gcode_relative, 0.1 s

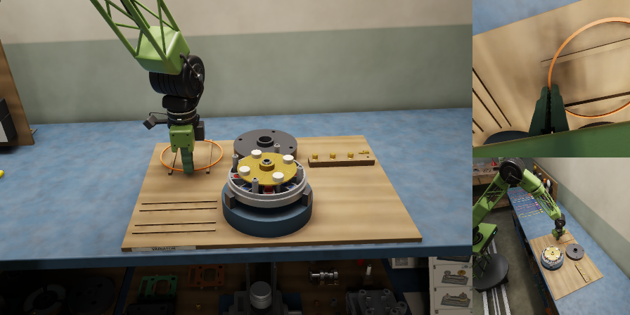R 832 106 15, 0 0 -100, 84 54 0, 3. Base. Camera 218 -441 538, 71 48 -51, 54 -84 -4

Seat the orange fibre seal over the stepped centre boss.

G91 G1 X0.1 Y-0.1 Z6.7 A0.0 B0.0 C0.0 S0.0
